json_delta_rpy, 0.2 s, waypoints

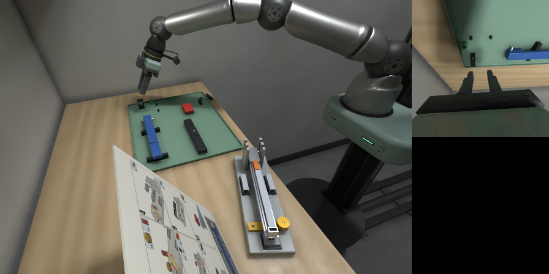R 762 -363 97, 47 2 -88, -4 100 1, 32. Camera 801 447 469, -26 -74 -62, -94 35 -2

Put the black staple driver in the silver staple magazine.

{"arm": {"position": {"x": 9.0, "y": -18.0, "z": -18.5}, "rotation": {"roll": -0.2, "pitch": -1.8, "yaw": -3.1}}}
